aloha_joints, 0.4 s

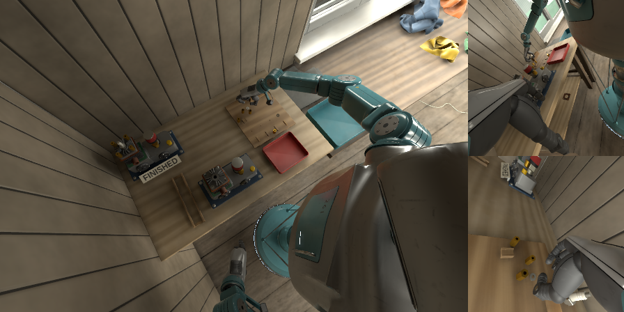R joints 32 53 -39 60 78 -35 -25, 514 -478 46, 1 0 -100, 98 18 1, 13, tips 17 28 107, 18 67 108, 6 44 74. L joints -5 22 1 138 56 -99 -39, 280 183 173, 0 0 -100, -34 94 0, 64, tips 15 7 124, 15 -100 125, 7 -44 75. Torso joints 406. Base. Camera 303 118 993, 16 -31 -94, -92 -39 -3
[-0.092, 0.390, 0.012, 2.415, 0.969, -1.725, -0.679, 0.67, 0.015, 0.007, 0.124, 0.015, -0.100, 0.125, 0.007, -0.044, 0.075, 0.552, 0.918, -0.673, 1.050, 1.369, -0.613, -0.428, 0.13, 0.017, 0.028, 0.107, 0.018, 0.067, 0.108, 0.006, 0.044, 0.074, 0.406, 0.000, 0.000, 0.000]

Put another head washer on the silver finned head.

[-0.093, 0.390, 0.012, 2.415, 0.969, -1.725, -0.679, 0.67, 0.015, 0.007, 0.124, 0.015, -0.101, 0.125, 0.007, -0.044, 0.075, 0.552, 0.838, -0.660, 0.918, 1.418, -0.573, -0.565, 0.13, 0.017, 0.028, 0.107, 0.017, 0.066, 0.108, 0.006, 0.044, 0.075, 0.406, 0.000, 0.000, 0.000]
